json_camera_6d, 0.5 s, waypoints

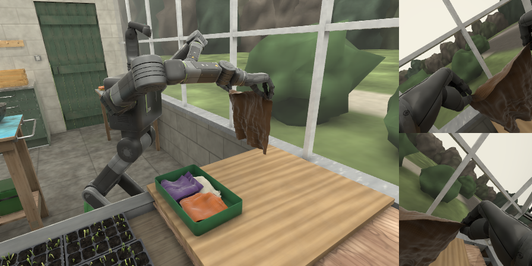R 279 -156 985, 56 71 43, 79 -61 -2, 0, tips 14 39 125, 21 50 126, 3 49 126, -12 47 122, -28 49 109. L 149 -228 1183, 59 75 31, -78 63 -2, 0, tips 15 -34 124, 22 -48 125, 4 -46 125, -12 -47 122, -28 -49 109. Base. Camera 1379, -4 -93 -36
{"right": {"position": [0.279, -0.156, 0.985], "rotation": [-0.248, -0.348, 0.904, 0.792, -0.610, -0.017], "gripper": 0.000, "thumb": [0.014, 0.039, 0.125], "index": [0.021, 0.050, 0.126], "middle": [0.003, 0.049, 0.126], "ring": [-0.012, 0.047, 0.122], "little": [-0.028, 0.049, 0.109]}, "left": {"position": [0.149, -0.228, 1.183], "rotation": [0.209, 0.232, -0.950, -0.780, 0.625, -0.019], "gripper": 0.000, "thumb": [0.015, -0.034, 0.124], "index": [0.022, -0.048, 0.125], "middle": [0.004, -0.046, 0.125], "ring": [-0.012, -0.047, 0.122], "little": [-0.028, -0.049, 0.109]}, "base": [0.000, 0.000, 0.000]}

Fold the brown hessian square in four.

{"right": {"position": [0.258, -0.137, 0.941], "rotation": [-0.154, -0.353, 0.923, 0.809, -0.581, -0.087], "gripper": 0.000, "thumb": [0.017, 0.059, 0.118], "index": [0.020, 0.038, 0.121], "middle": [0.004, 0.042, 0.123], "ring": [-0.012, 0.048, 0.122], "little": [-0.027, 0.050, 0.109]}, "left": {"position": [0.149, -0.215, 1.149], "rotation": [0.116, 0.244, -0.963, -0.801, 0.597, 0.055], "gripper": 0.000, "thumb": [0.017, -0.050, 0.118], "index": [0.020, -0.038, 0.120], "middle": [0.005, -0.043, 0.123], "ring": [-0.012, -0.048, 0.122], "little": [-0.028, -0.050, 0.109]}, "base": [0.001, -0.010, 0.091]}
